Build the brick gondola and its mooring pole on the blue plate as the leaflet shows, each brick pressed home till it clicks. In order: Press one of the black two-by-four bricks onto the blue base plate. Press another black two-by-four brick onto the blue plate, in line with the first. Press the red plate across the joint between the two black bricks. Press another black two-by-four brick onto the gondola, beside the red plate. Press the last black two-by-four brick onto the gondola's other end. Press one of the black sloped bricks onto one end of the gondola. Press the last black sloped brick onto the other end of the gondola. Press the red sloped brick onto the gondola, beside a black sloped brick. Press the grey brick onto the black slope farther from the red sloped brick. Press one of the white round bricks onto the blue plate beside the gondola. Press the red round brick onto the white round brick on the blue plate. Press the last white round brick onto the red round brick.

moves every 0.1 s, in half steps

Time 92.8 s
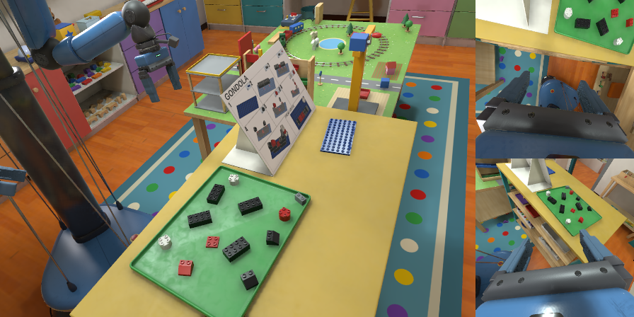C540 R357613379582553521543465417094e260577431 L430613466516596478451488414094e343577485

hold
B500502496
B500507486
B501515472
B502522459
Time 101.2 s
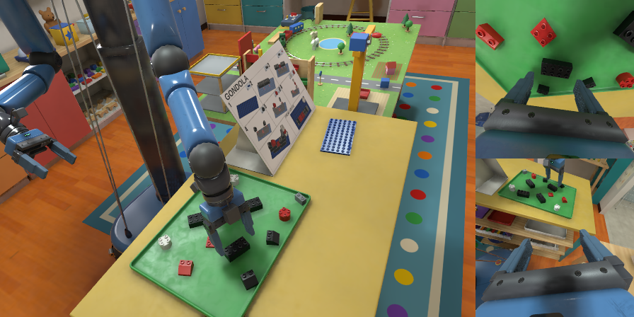C540 R362627408576553463480465409094e321591509 L478661362515597479581500558079e443580447

hold
hold
L498522503
L498540506
L498538503501500498500
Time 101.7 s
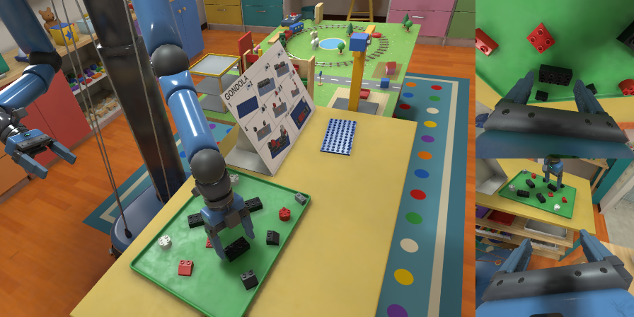C540 R362627407576553463480465409094e321591509 L477667363515597479581500558079e444579446

L500526500501498498460
L499514502500500500460
R500500500 L500504500500500500460
L499502502500500500500
hold
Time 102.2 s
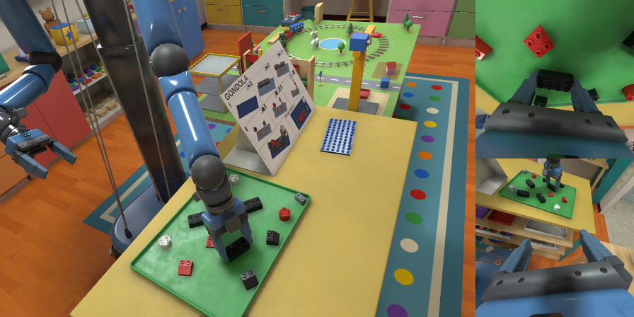C540 R363627407576553463480465409094e321591509 L477670363515597479581500559063e444578443

L500500500500500500460
L500498500500500500490
L500496500500500500490
L502490501500500500490
L507470508
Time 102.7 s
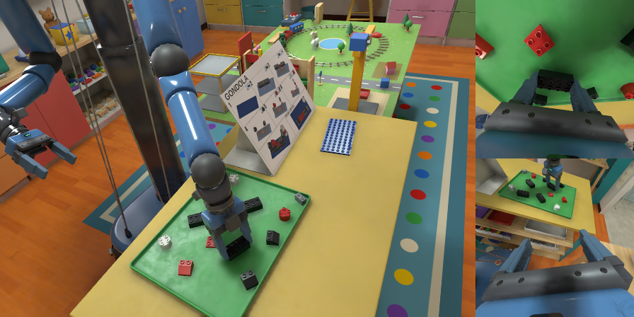C540 R363627407576553463480465409094e321591509 L477668364515597480581499559063e444578444

L517452518500498500500
L535438534499494502500
L551428548497490500500
L561428558498490499500
L566434562498490499500
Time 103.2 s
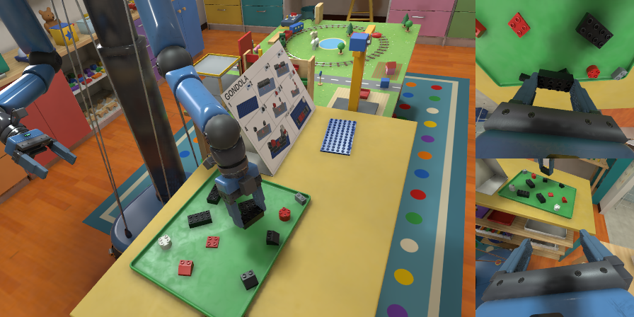C540 R363627407576553463480465409094e321591509 L488652374517596479577501563063e444585457

L568440563500488500500
L569444564501488498500
L571448568500488497500
L572454571498488496500
L572460574500488493500
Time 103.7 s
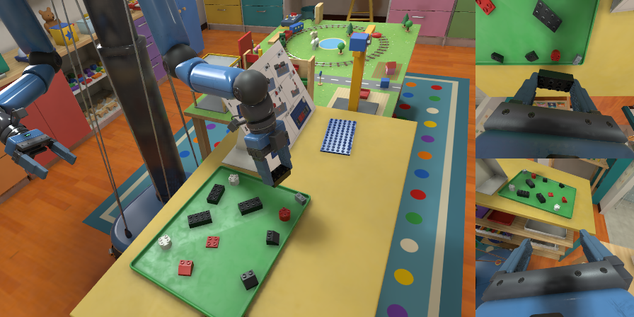C540 R363627407576553463480465409094e321591509 L509635394521596479569500572063e446587467

L573468579502490491500
L573472579503490492500
L573476582505488496500
L572484584506488502500
L571494583506488505500
